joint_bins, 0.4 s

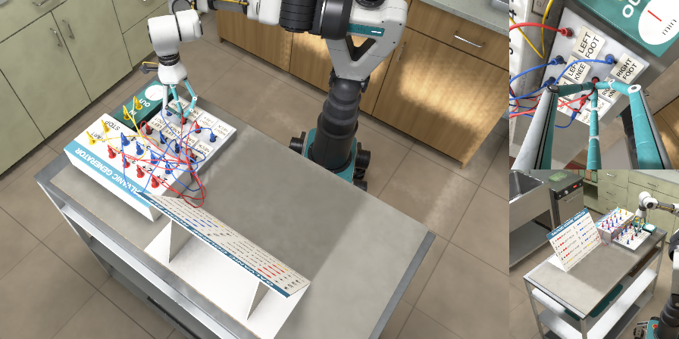R joints 128 108 -101 132 98 -104 -130, 352 -501 89, 11 8 -99, -92 39 -7, 3, tips 0 -7 199, 7 5 197, -6 4 199. Torso joints 274. Base. Camera 1186 -84 1157, -54 -12 -84, -23 97 1

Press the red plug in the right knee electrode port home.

125 129 125 127 125 133 126 0 128 129 128 127 127 128 130 127 127 128 128 128 128
